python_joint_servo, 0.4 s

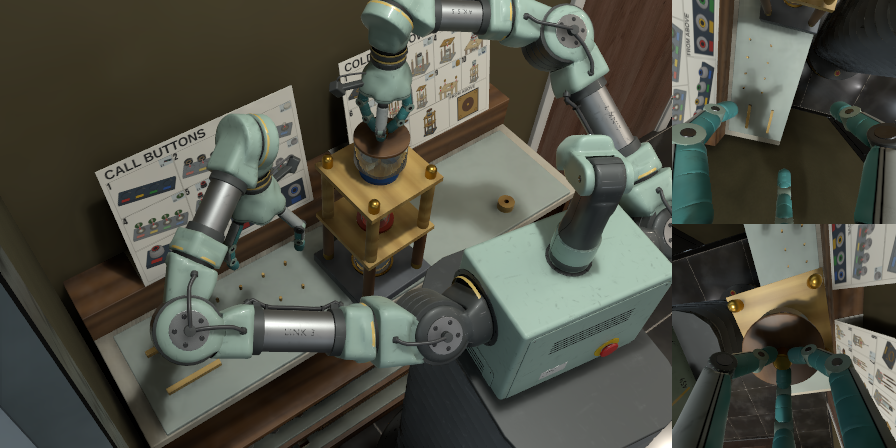R joints 129 -7 -93 66 -89 120 -114, 411 121 444, -4 3 -100, 84 -54 -5, 14, tips 0 -17 145, 12 7 144, -13 7 144. L joints 139 74 -104 118 -122 148 -137, 321 393 372, 0 -1 -100, -57 -82 0, 114, tips 0 65 146, 57 -33 147, -57 -32 147. Torso joints 330. Base. Camera -392 571 1345, 56 -25 -79, -41 -91 0
right.servo_j([2.258, -0.115, -1.631, 1.148, -1.559, 2.096, -1.989])
right.gripper.move(0.014)
right.move_thumb(0.000, -0.017, 0.145)
right.move_index(0.012, 0.007, 0.144)
right.move_middle(-0.013, 0.007, 0.144)
left.servo_j([2.433, 1.289, -1.812, 2.054, -2.121, 2.587, -2.391])
left.gripper.move(0.114)
left.move_thumb(0.000, 0.065, 0.146)
left.move_index(0.057, -0.033, 0.147)
left.move_middle(-0.057, -0.032, 0.147)
torso.move(0.330)
base.move(0.000, 0.000, 0.000)

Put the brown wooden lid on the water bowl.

right.servo_j([2.255, -0.113, -1.632, 1.149, -1.559, 2.095, -1.988])
right.gripper.move(0.019)
right.move_thumb(0.000, -0.020, 0.145)
right.move_index(0.015, 0.008, 0.144)
right.move_middle(-0.015, 0.008, 0.144)
left.gripper.move(0.115)
left.move_index(0.057, -0.032, 0.147)
left.move_middle(-0.057, -0.032, 0.146)
